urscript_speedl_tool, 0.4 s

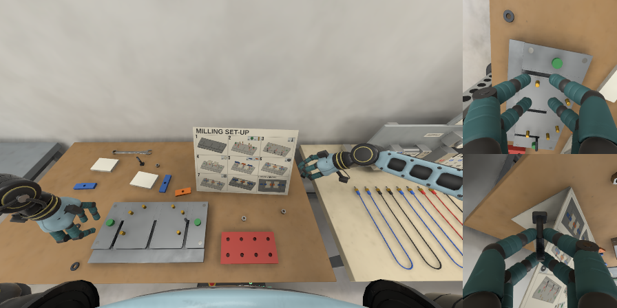R 300 526 364, -45 82 35, -61 0 -79, 5, tips 19 -10 130, 19 11 130, -19 6 129, -19 -6 129. L -447 507 141, 0 100 0, -18 0 98, 22, tips 19 19 131, 19 -19 131, -19 -19 131, -19 19 131. Base. Head 0 50. Camera 667, 0 76 65, 100 0 0

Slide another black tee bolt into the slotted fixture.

speedl(in_tool([-0.026, 0.000, -0.037, 0.00, 0.00, 0.00]), a=5) # right
rq_move(255) # right
set_thumb([0.000, 0.000, 0.000]) # right
set_index([0.000, 0.000, 0.000]) # right
set_middle([0.000, 0.000, 0.000]) # right
set_ring([0.000, 0.000, 0.000]) # right
speedl(in_tool([0.000, 0.000, 0.000, 0.00, 0.00, 0.00]), a=5) # left
rq_move(204) # left
set_thumb([0.000, 0.000, 0.000]) # left
set_index([0.000, 0.000, 0.000]) # left
set_middle([0.000, 0.000, 0.000]) # left
set_ring([0.000, 0.000, 0.000]) # left
set_base([0.000, 0.000, 0.000])
set_head([0.00, 0.00])
